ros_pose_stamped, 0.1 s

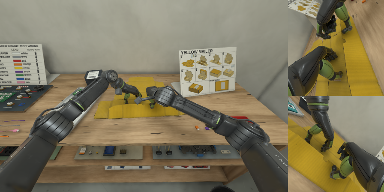R 590 -30 55, 30 7 -95, 93 22 31, 29, tips 16 17 107, 16 78 107, 6 44 74, -10 40 66, -21 39 59. L 616 68 17, 1 0 -100, -39 92 0, 52, tips 15 -13 124, 21 -80 125, 4 -80 125, -12 -81 122, -27 -83 109. Base. Head 0 39. Camera 104 0 483, 78 0 -63, 0 -100 0
right_pose: {position: {x: 0.5904, y: -0.0298, z: 0.0549}, orientation: {x: 0.611, y: 0.776, z: 0.119, w: 0.098}}
right_gripper: {position: 0.0289}
right_thumb: {thumb_x: 0.0159, thumb_y: 0.0169, thumb_z: 0.1065}
right_index: {index_x: 0.0160, index_y: 0.0779, index_z: 0.1071}
right_middle: {middle_x: 0.0062, middle_y: 0.0437, middle_z: 0.0745}
right_ring: {ring_x: -0.0098, ring_y: 0.0402, ring_z: 0.0659}
right_little: {little_x: -0.0212, little_y: 0.0389, little_z: 0.0594}
left_pose: {position: {x: 0.6162, y: 0.0678, z: 0.0172}, orientation: {x: -0.198, y: 0.980, z: 0.001, w: 0.005}}
left_gripper: {position: 0.0523}
left_thumb: {thumb_x: 0.0150, thumb_y: -0.0131, thumb_z: 0.1244}
left_index: {index_x: 0.0210, index_y: -0.0805, index_z: 0.1252}
left_middle: {middle_x: 0.0039, middle_y: -0.0802, middle_z: 0.1251}
left_ring: {ring_x: -0.0124, ring_y: -0.0811, ring_z: 0.1217}
left_little: {little_x: -0.0272, little_y: -0.0828, little_z: 0.1091}
base: {forward: 0.0000, left: 0.0000, turn_left: 0.000}
head: {pan: 0.002, tilt: 0.679}

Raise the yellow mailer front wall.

right_pose: {position: {x: 0.5944, y: -0.0294, z: 0.0518}, orientation: {x: 0.611, y: 0.776, z: 0.120, w: 0.099}}
right_gripper: {position: 0.0281}
right_thumb: {thumb_x: 0.0151, thumb_y: 0.0176, thumb_z: 0.1057}
right_index: {index_x: 0.0158, index_y: 0.0779, index_z: 0.1070}
right_middle: {middle_x: 0.0062, middle_y: 0.0437, middle_z: 0.0746}
right_ring: {ring_x: -0.0099, ring_y: 0.0403, ring_z: 0.0665}
right_little: {little_x: -0.0211, little_y: 0.0389, little_z: 0.0601}
left_pose: {position: {x: 0.6111, y: 0.0715, z: -0.0060}, orientation: {x: -0.197, y: 0.980, z: 0.016, w: -0.005}}
left_gripper: {position: 0.0483}
left_thumb: {thumb_x: 0.0178, thumb_y: -0.0155, thumb_z: 0.1247}
left_index: {index_x: 0.0220, index_y: -0.0775, index_z: 0.1255}
left_middle: {middle_x: 0.0039, middle_y: -0.0808, middle_z: 0.1260}
left_ring: {ring_x: -0.0125, ring_y: -0.0809, ring_z: 0.1217}
base: {forward: 0.0001, left: 0.0000, turn_left: 0.000}
head: {pan: 0.004, tilt: 0.682}
